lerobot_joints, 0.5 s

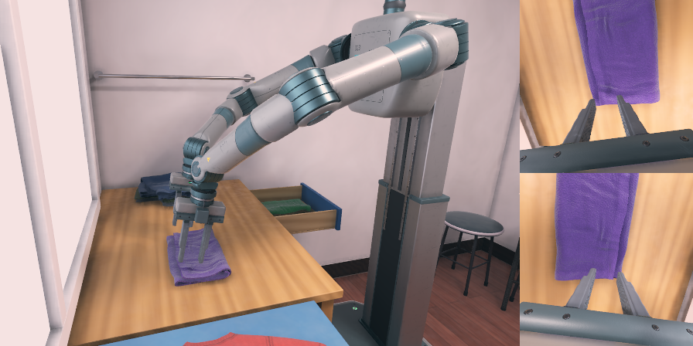R joints 63 20 -94 68 60 -62 -33, 709 -129 832, 20 0 -98, 98 -1 20, 44. L joints 75 14 -120 66 76 -48 -26, 710 111 832, 20 0 -98, -98 0 -20, 44. Torso joints 896. Base. Camera 800 985 1335, -30 -91 -28, -95 30 3
{"right_j1.pos": 63.0, "right_j2.pos": 19.9, "right_j3.pos": -94.1, "right_j4.pos": 67.6, "right_j5.pos": 59.7, "right_j6.pos": -61.8, "right_j7.pos": -32.8, "right_grip.pos": 34, "left_j1.pos": 75.2, "left_j2.pos": 14.3, "left_j3.pos": -119.9, "left_j4.pos": 66.1, "left_j5.pos": 76.3, "left_j6.pos": -47.8, "left_j7.pos": -26.0, "left_grip.pos": 35, "t1.pos": 896.4, "forward.pos": 0.0, "left.pos": 0.0, "turn_left.pos": 0.0}

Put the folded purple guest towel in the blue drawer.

{"right_j1.pos": 61.0, "right_j2.pos": 24.3, "right_j3.pos": -95.6, "right_j4.pos": 81.8, "right_j5.pos": 55.1, "right_j6.pos": -65.7, "right_j7.pos": -22.6, "right_grip.pos": 40, "left_j1.pos": 76.3, "left_j2.pos": 17.5, "left_j3.pos": -122.6, "left_j4.pos": 80.6, "left_j5.pos": 68.5, "left_j6.pos": -49.1, "left_j7.pos": -12.3, "left_grip.pos": 41, "t1.pos": 896.3, "forward.pos": 0.0, "left.pos": 0.0, "turn_left.pos": 0.0}
